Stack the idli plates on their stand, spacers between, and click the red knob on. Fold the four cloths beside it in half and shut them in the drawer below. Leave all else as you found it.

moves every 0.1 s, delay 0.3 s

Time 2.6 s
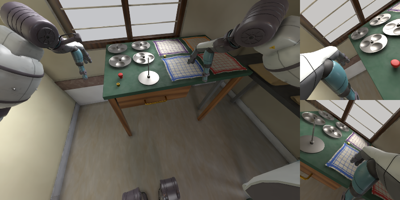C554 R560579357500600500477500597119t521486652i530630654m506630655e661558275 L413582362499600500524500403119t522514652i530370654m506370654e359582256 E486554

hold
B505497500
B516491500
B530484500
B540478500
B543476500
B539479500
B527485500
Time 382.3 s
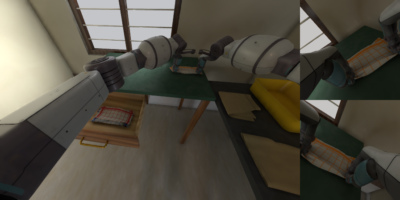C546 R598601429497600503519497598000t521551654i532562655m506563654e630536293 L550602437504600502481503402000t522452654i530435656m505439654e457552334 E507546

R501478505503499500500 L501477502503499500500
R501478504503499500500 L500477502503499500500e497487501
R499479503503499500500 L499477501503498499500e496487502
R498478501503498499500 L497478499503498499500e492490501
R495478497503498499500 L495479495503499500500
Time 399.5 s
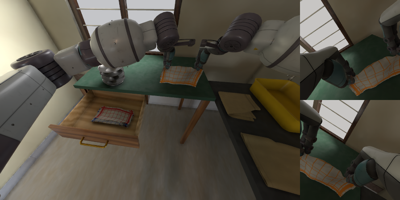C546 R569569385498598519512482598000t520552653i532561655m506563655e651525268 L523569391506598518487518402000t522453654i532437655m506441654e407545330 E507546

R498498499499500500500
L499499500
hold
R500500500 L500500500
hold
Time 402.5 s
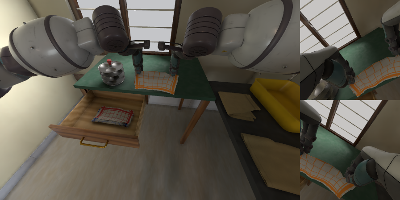C546 R528566364497598518512482598000t520552653i532561655m506564655e636518286 L482566369507598517488517402000t522453654i532437655m506441654e368544308 E507546

R463504493501500500500 L462503493501500500500
R463504495502500500500 L462504495502500500500e471496463
R463505496502501500500 L462505498e473495463
R463506498502501500500 L462505499501500499500e474496461
R462506499502500499500 L462506500502501499500e475496459
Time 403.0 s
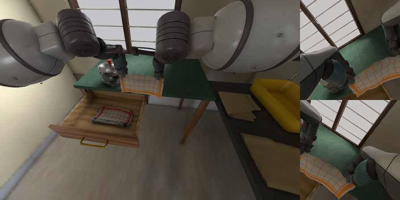C546 R508567358498598519511481598000t520552653i532561655m506564655e621516298 L462567364506598518488519402000t522453654i532437655m506441654e351544291 E507546

R462506498502500499500 L462506500e478495460
R462504498502501500500 L462505500502500500500
R463505499503501500500 L462505500502500500500
R463508500503500500500 L463508500502501500500
R464510500503500500500 L464510502503501499500
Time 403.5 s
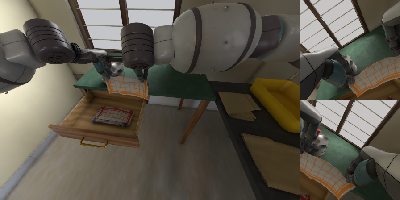C546 R488570357499597523512478597000t520552653i532561655m506564655e602516310 L442570363507598521487521403000t522453654i532437655m506441654e337542270 E507546

R466515503505500500500 L466515504505500499500
R470521505508500499500 L469520506508500499500
R477526509510500499500 L476527509510500498500
R483530512511500499500 L483531512512500498500
R489534514512500499500 L489534514512500498500
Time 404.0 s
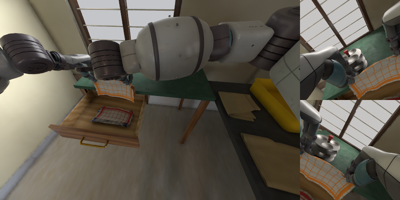C546 R469576359499596529513471595000t520552653i532561654m506564655e582518318 L423576365508596527487528405000t521453654i532437655m506441654e329539250 E507546

R493534514511500499500 L494534515511500498500
R498530514510500499500 L498532513510500499500
R500526511508500499500 L501526511508500499500
R501518508506500499500 L502518508506500499500
R501512505504500500500 L501512506504500499500
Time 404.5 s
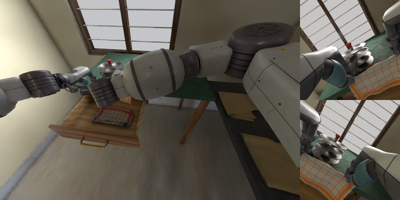C546 R461592366502588547512453587000t520552653i532561654m506564655e569526322 L415592372511588546488547413000t521453654i532437655m506441654e327539242 E507546

R501506503502500500500 L501507502
R500502501 L501502500501500500500
hold
hold
hold
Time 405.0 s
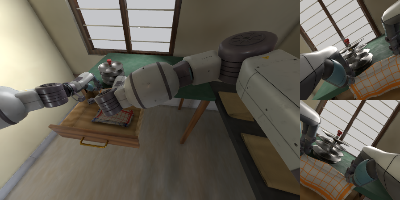C546 R462599370503584555512446583000t520552653i532561654m506564655e565531323 L416600376512584552488554416000t521453654i532437655m506441654e328542245 E507546

hold
hold
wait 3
R500503500 L500503500
R500506499 L500506500
R500510499 L500510499
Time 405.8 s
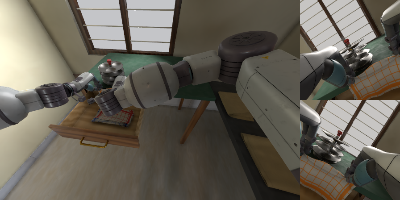C546 R462599370503584554512446583000t520552653i532561654m506564655e565531323 L416599376512584553488554417000t521453654i532437655m506441654e328542245 E507546

R500513499 L499514498
R500516498 L499516497
R499517496 L499516496
R499515492 L499515493
R499513488499500500500 L499513489499500500500
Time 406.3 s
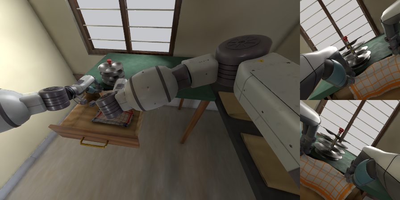C546 R462604369503584554512446583000t520552653i532561654m506564655e565534323 L416604375512584553488554417000t521453654i532437655m506441654e328543245 E507546

R499511486498500500500e492497501 L498511486498500500500
R498510485498500500500e487489501 L498510485
R498509485498500500500e490492501 L498510485498500500500
R498510486498500500500 L498510485498500501500
R499511486497500500500 L498510486497500501500
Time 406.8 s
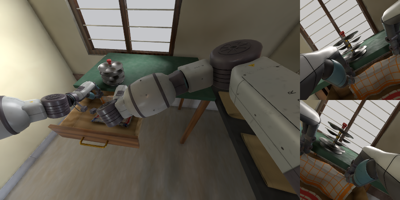C546 R461611364503585553512447584000t520552653i532561654m506564655e562537323 L415611370512585552488553416000t521453654i532437655m506441654e328543244 E507546

R499509486496500500500 L499509486496500500500
R498509485496500500500 L499509486496500500500
R498510485496500501500 L498510486496500501500
R498510486496500501500 L497510486496500501500
R499510487496500500500 L498510486496500500500
